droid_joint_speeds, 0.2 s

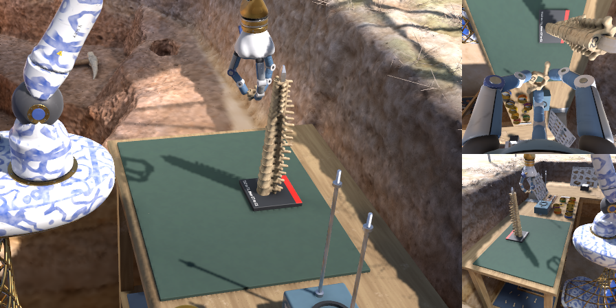R joints 1 20 -5 82 -1 74 25, 550 -48 356, 7 -5 -100, 87 -49 8, 35, tips 0 -23 146, 23 13 146, -23 13 146. Torso joints 574. Base. Camera 48 -1508 1110, 25 82 -52, 96 -26 6

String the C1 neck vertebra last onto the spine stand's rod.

[0.07, 0.38, 0.29, -1.12, 0.00, 0.68, -1.21, 0.86, 0.000, 0.000, 0.000, 0.000, 0.000, 0.000, 0.000, 0.000, 0.000, 0.000, 0.000, 0.000, 0.00]
